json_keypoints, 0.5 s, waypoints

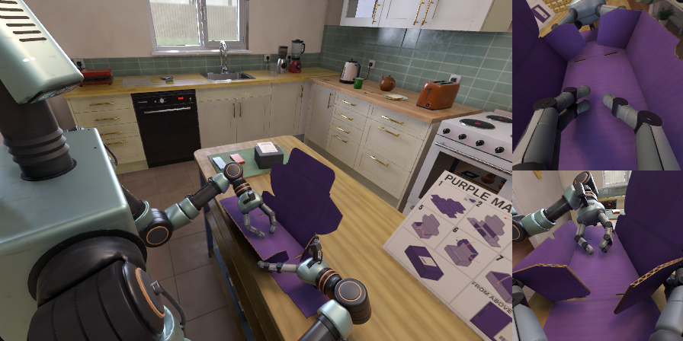R 494 -92 893, 7 96 -26, 100 -8 -5, 126, tips 0 -101 127, 12 101 129, -12 94 134. L 498 17 871, 2 -83 -55, -95 15 -26, 17, tips 0 16 145, 12 -18 147, -12 -18 147. Base. Camera 114 -441 1473, 50 69 -52, 82 -58 3
{"right": {"points": [485.3, -208.0, 923.8, 420.9, -86.3, 896.2, 566.3, -98.4, 889.6], "thumb": [0.0, -100.8, 126.6], "index": [11.5, 101.2, 129.3], "middle": [-11.5, 93.7, 134.1]}, "left": {"points": [495.2, 116.5, 937.2, 480.2, 19.4, 865.8, 515.8, 13.9, 875.5], "thumb": [0.0, 16.3, 144.9], "index": [11.5, -18.2, 146.8], "middle": [-11.5, -18.0, 146.8]}, "base": [0.0, 0.0, 0.000]}

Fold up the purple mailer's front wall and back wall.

{"right": {"points": [488.2, -207.3, 923.3, 423.6, -85.5, 896.3, 569.0, -97.8, 888.3], "thumb": [1.0, -91.3, 136.6], "index": [12.5, 91.0, 138.1], "middle": [-11.5, 80.7, 143.1]}, "left": {"points": [496.0, 115.3, 920.7, 472.0, 21.3, 844.8, 524.9, 13.0, 858.4], "thumb": [0.0, 31.3, 148.9], "index": [11.5, -18.3, 146.8], "middle": [-11.5, -23.0, 147.8]}, "base": [0.0, -0.1, 0.000]}
